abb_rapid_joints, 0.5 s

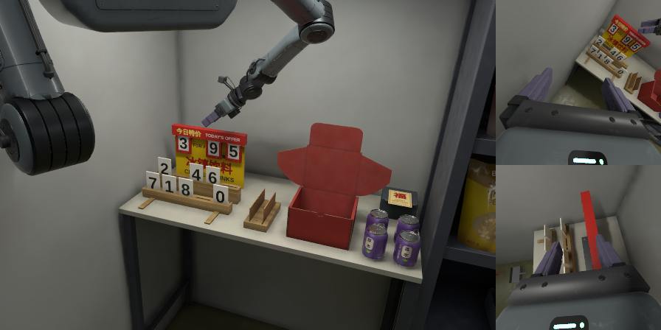R joints -4 65 -30 79 -18 15 -132, 465 -482 280, 64 37 -67, 50 -87 0, 64. L joints -42 -5 6 141 -54 -45 -161, 293 98 418, 58 -50 -64, -56 -82 13, 94. Torso joints 785. Base. Camera -708 348 711, 69 -61 -39, -65 -76 4
T_ROB_R: MoveAbsJ [-3.7,65.5,-29.5,78.8,-17.7,15.2,-132.2], vmax, fine, tool0;
T_ROB_R: g_MoveTo 64.2;
T_ROB_L: MoveAbsJ [-42.1,-4.7,5.8,140.5,-54.1,-44.6,-161.4], vmax, fine, tool0;
T_ROB_L: g_MoveTo 94.0;
Set_torso [785.5];
Set_base [0.0,0.0,0.0];

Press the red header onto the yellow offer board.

T_ROB_R: MoveAbsJ [-32.4,76.4,-24.7,99.5,6.0,9.0,-125.9], vmax, fine, tool0;
T_ROB_L: MoveAbsJ [-42.2,-4.7,5.8,140.5,-54.0,-44.7,-161.6], vmax, fine, tool0;
